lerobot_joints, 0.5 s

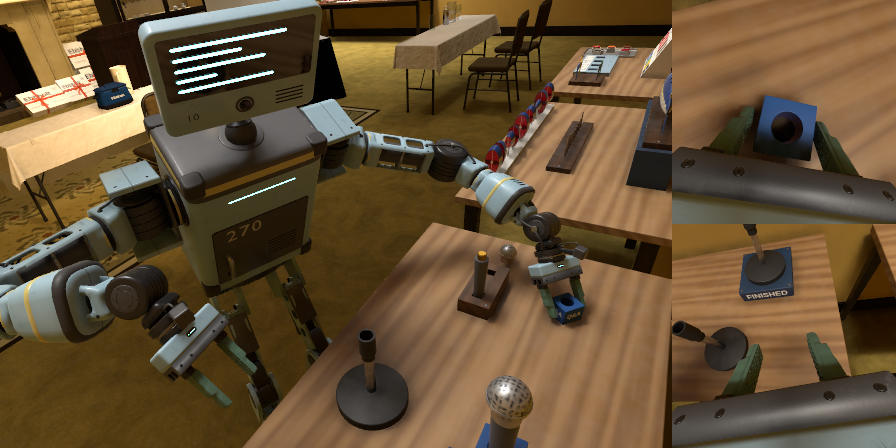R joints 114 71 -83 127 -109 56 33, 520 -247 1050, 62 35 -70, 49 -87 0, 55. L joints 83 62 -76 61 -76 37 -31, 626 529 804, 58 -19 -80, -30 -95 1, 72. Torso joints 428. Base. Camera 1002 -315 1600, -73 43 -53, 56 82 -11
{"right_j1.pos": 114.2, "right_j2.pos": 70.8, "right_j3.pos": -83.1, "right_j4.pos": 126.7, "right_j5.pos": -108.8, "right_j6.pos": 55.6, "right_j7.pos": 32.8, "right_grip.pos": 50, "left_j1.pos": 83.3, "left_j2.pos": 61.8, "left_j3.pos": -76.4, "left_j4.pos": 61.2, "left_j5.pos": -76.5, "left_j6.pos": 36.8, "left_j7.pos": -30.8, "left_grip.pos": 65, "t1.pos": 427.7, "forward.pos": 0.0, "left.pos": 0.0, "turn_left.pos": 0.0}

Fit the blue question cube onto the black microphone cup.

{"right_j1.pos": 114.2, "right_j2.pos": 70.8, "right_j3.pos": -83.1, "right_j4.pos": 126.7, "right_j5.pos": -108.8, "right_j6.pos": 55.6, "right_j7.pos": 32.8, "right_grip.pos": 50, "left_j1.pos": 83.3, "left_j2.pos": 61.9, "left_j3.pos": -76.4, "left_j4.pos": 61.4, "left_j5.pos": -76.4, "left_j6.pos": 36.7, "left_j7.pos": -30.9, "left_grip.pos": 52, "t1.pos": 427.7, "forward.pos": -0.2, "left.pos": 0.1, "turn_left.pos": 0.0}
